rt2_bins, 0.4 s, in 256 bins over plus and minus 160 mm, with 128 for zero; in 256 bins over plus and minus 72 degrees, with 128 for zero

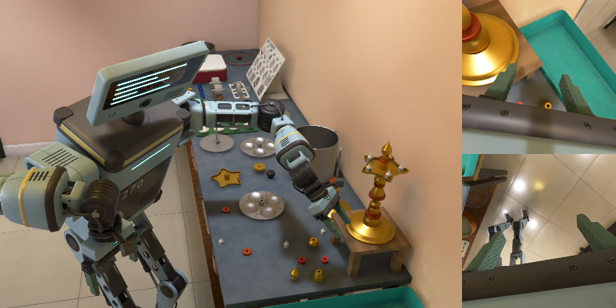R 372 -374 383, 0 0 -100, 0 -100 0, 110. L 695 263 202, 71 1 -71, -1 -100 -2, 67. Base. Camera 994 -837 1169, -46 71 -54, 84 55 0

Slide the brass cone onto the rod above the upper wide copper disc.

0 128 128 128 128 128 128 0 124 123 119 128 128 122 117 128 128 128
